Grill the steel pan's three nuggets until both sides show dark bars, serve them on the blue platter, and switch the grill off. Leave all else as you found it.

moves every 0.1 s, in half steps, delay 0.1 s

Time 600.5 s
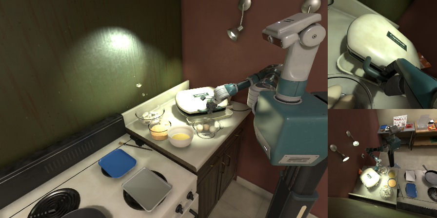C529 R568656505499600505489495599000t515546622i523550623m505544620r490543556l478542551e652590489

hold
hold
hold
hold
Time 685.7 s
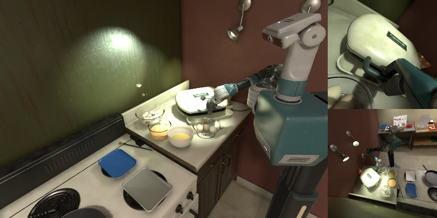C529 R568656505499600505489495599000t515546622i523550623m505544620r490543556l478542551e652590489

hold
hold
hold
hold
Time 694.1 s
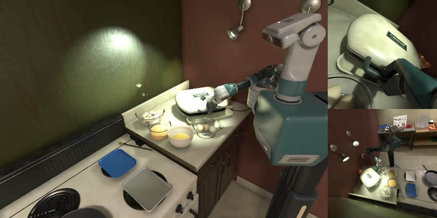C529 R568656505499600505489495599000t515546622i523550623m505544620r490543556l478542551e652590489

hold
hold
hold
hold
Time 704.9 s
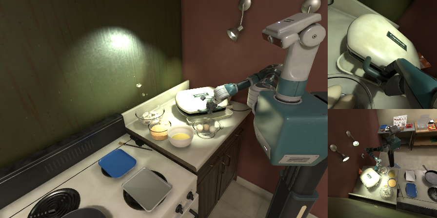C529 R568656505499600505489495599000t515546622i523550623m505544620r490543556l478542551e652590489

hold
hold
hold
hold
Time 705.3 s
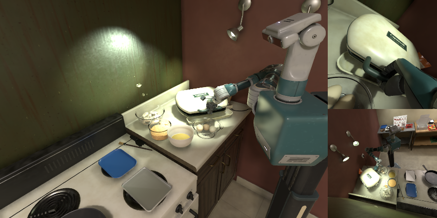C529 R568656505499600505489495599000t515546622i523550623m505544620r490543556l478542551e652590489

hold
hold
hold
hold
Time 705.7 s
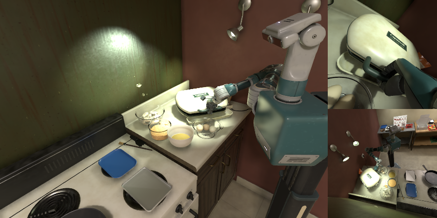C529 R568656505499600505489495599000t515546622i523550623m505544620r490543556l478542551e652590489

hold
hold
hold
hold
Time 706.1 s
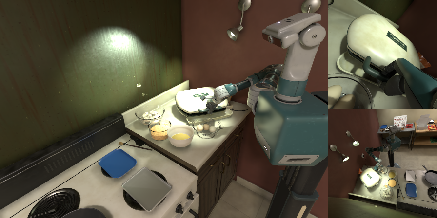C529 R568656505499600505489495599000t515546622i523550623m505544620r490543556l478542551e652590489

hold
hold
hold
hold
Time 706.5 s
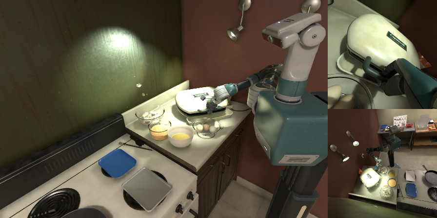C529 R568656505499600505489495599000t515546622i523550623m505544620r490543556l478542551e652590489

hold
hold
hold
hold
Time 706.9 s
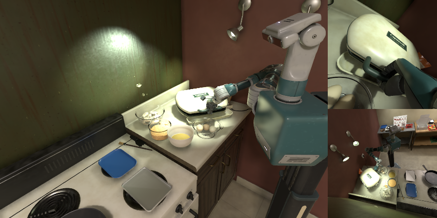C529 R568656505499600505489495599000t515546622i523550623m505544620r490543556l478542551e652590489

hold
hold
hold
hold
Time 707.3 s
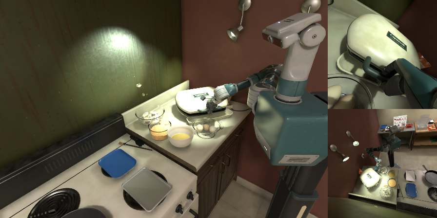C529 R568656505499600505489495599000t515546622i523550623m505544620r490543556l478542551e652590489

hold
hold
hold
hold
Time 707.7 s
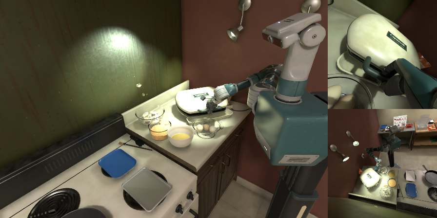C529 R568656505499600505489495599000t515546622i523550623m505544620r490543556l478542551e652590489

hold
hold
hold
hold
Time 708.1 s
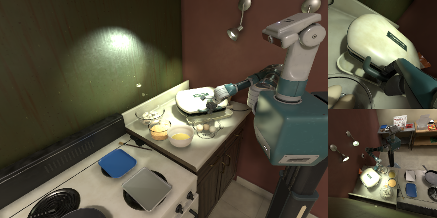C529 R568656505499600505489495599000t515546622i523550623m505544620r490543556l478542551e652590489

hold
hold
hold
hold
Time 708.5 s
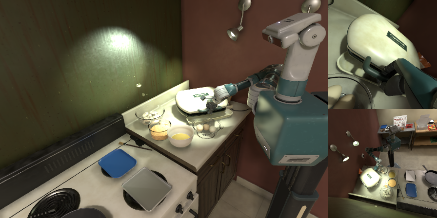C529 R568656505499600505489495599000t515546622i523550623m505544620r490543556l478542551e652590489

hold
hold
hold
hold
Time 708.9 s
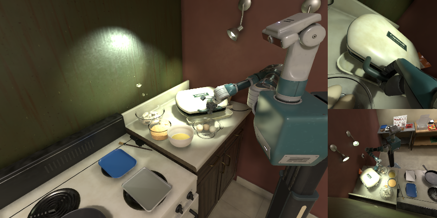C529 R568656505499600505489495599000t515546622i523550623m505544620r490543556l478542551e652590489

hold
hold
hold
hold
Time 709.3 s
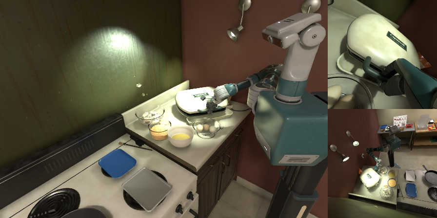C529 R568656505499600505489495599000t515546622i523550623m505544620r490543556l478542551e652590489

hold
hold
hold
hold
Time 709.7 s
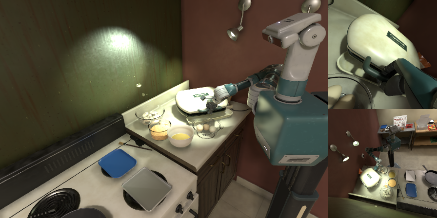C529 R568656505499600505489495599000t515546622i523550623m505544620r490543556l478542551e652590489

hold
hold
hold
hold
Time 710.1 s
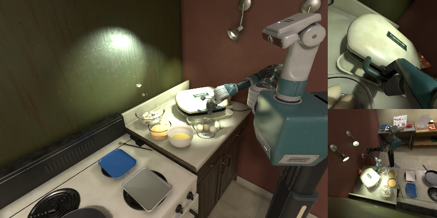C529 R568656505499600505489495599000t515546622i523550623m505544620r490543556l478542551e652590489

hold
hold
hold
hold
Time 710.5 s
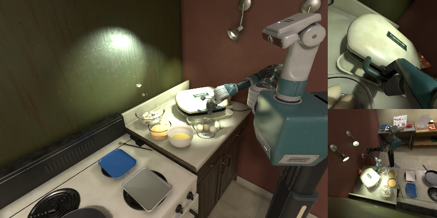C529 R568656505499600505489495599000t515546622i523550623m505544620r490543556l478542551e652590489

hold
hold
hold
hold
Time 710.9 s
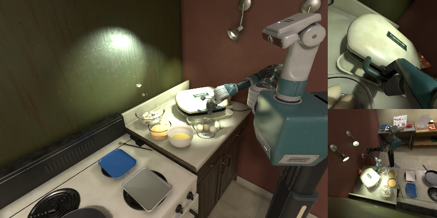C529 R568656505499600505489495599000t515546622i523550623m505544620r490543556l478542551e652590489

hold
hold
hold
hold
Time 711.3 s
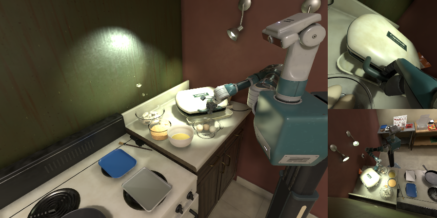C529 R568656505499600505489495599000t515546622i523550623m505544620r490543556l478542551e652590489

hold
hold
hold
hold
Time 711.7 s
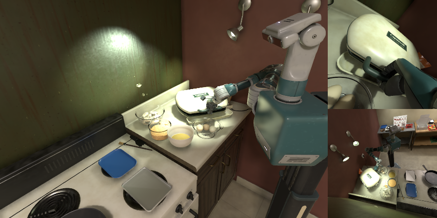C529 R568656505499600505489495599000t515546622i523550623m505544620r490543556l478542551e652590489

hold
hold
hold
hold
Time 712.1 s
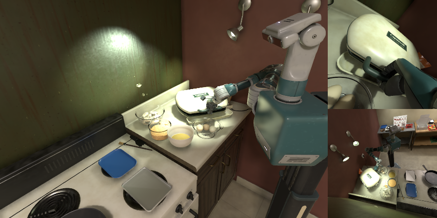C529 R568656505499600505489495599000t515546622i523550623m505544620r490543556l478542551e652590489

hold
hold
hold
hold
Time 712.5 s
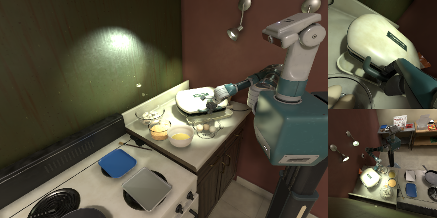C529 R568656505499600505489495599000t515546622i523550623m505544620r490543556l478542551e652590489

hold
hold
hold
hold
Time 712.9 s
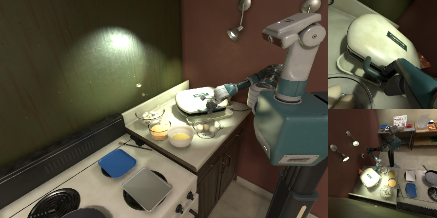C529 R568656505499600505489495599000t515546622i523550623m505544620r490543556l478542551e652590489

hold
hold
hold
hold
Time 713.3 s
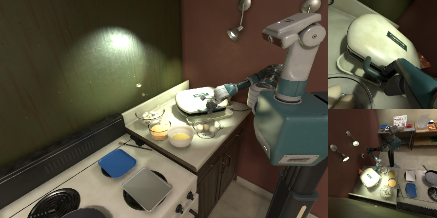C529 R568656505499600505489495599000t515546622i523550623m505544620r490543556l478542551e652590489

hold
hold
hold
hold
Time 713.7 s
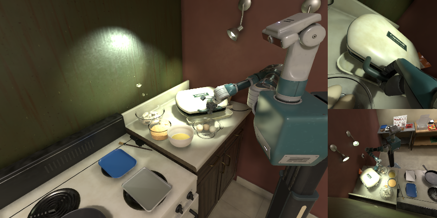C529 R568656505499600505489495599000t515546622i523550623m505544620r490543556l478542551e652590489

hold
hold
hold
hold
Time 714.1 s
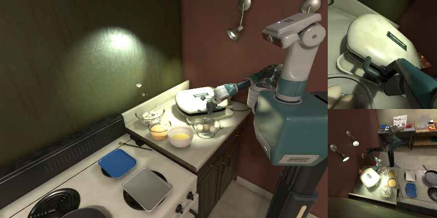C529 R568656505499600505489495599000t515546622i523550623m505544620r490543556l478542551e652590489

hold
hold
hold
hold
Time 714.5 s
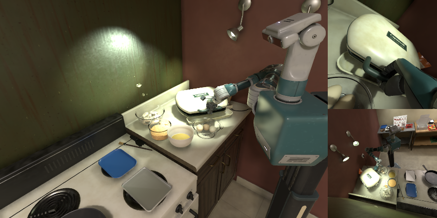C529 R568656505499600505489495599000t515546622i523550623m505544620r490543556l478542551e652590489

hold
hold
hold
hold
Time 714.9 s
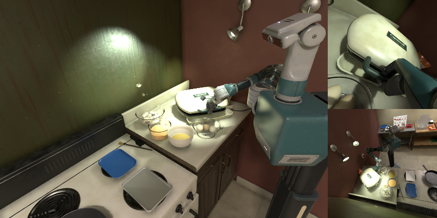C529 R568656505499600505489495599000t515546622i523550623m505544620r490543556l478542551e652590489

hold
hold
hold
hold
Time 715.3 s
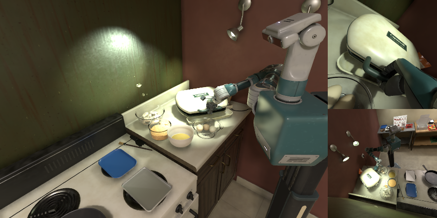C529 R568656505499600505489495599000t515546622i523550623m505544620r490543556l478542551e652590489

hold
hold
hold
hold
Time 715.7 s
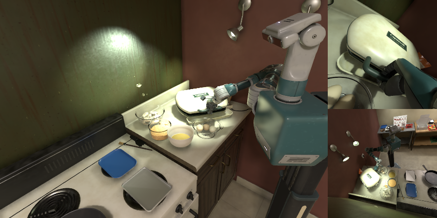C529 R568656505499600505489495599000t515546622i523550623m505544620r490543556l478542551e652590489

hold
hold
hold
hold
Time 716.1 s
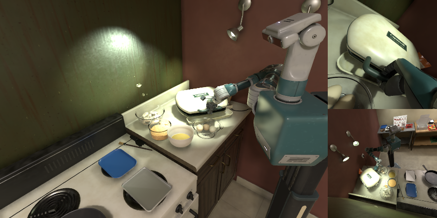C529 R568656505499600505489495599000t515546622i523550623m505544620r490543556l478542551e652590489

hold
hold
hold
hold
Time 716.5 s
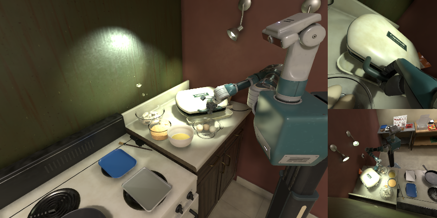C529 R568656505499600505489495599000t515546622i523550623m505544620r490543556l478542551e652590489

hold
hold
hold
hold
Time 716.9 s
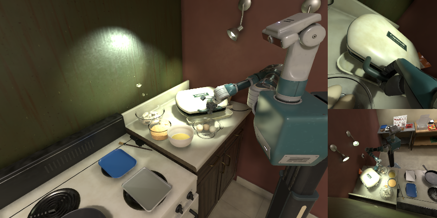C529 R568656505499600505489495599000t515546622i523550623m505544620r490543556l478542551e652590489

hold
hold
hold
hold
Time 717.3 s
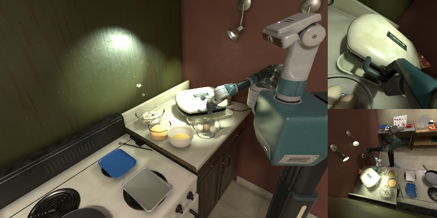C529 R568656505499600505489495599000t515546622i523550623m505544620r490543556l478542551e652590489

hold
hold
hold
hold
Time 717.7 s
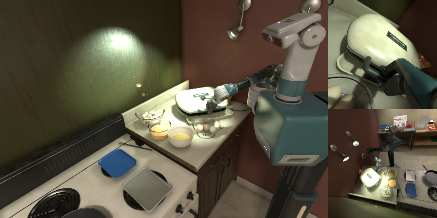C529 R568656505499600505489495599000t515546622i523550623m505544620r490543556l478542551e652590489

hold
hold
hold
hold
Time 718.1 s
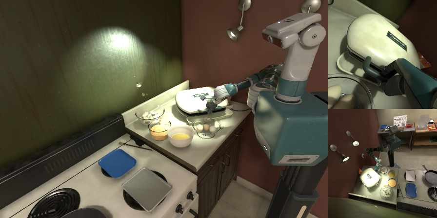C529 R568656505499600505489495599000t515546622i523550623m505544620r490543556l478542551e652590489

hold
hold
hold
hold
